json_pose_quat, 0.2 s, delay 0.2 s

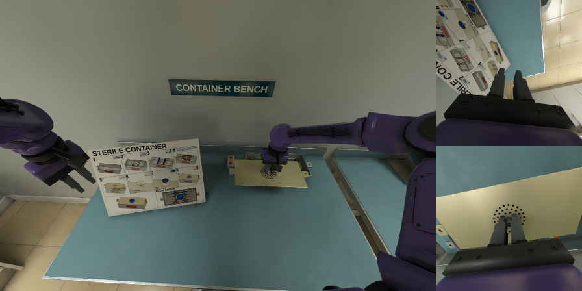R 526 -268 951, -1 0 -100, 13 99 0, 13. L 405 347 1138, 0 0 -100, -82 57 0, 22. Base. Camera 131 -8 1538, 69 -6 -72, -9 -100 0
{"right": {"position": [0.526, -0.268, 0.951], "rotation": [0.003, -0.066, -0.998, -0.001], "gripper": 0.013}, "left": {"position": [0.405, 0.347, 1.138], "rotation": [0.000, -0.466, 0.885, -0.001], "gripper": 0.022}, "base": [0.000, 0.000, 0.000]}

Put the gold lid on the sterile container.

{"right": {"position": [0.621, -0.310, 0.934], "rotation": [-0.001, -0.067, -0.998, 0.000], "gripper": 0.000}, "left": {"position": [0.405, 0.348, 1.138]}}
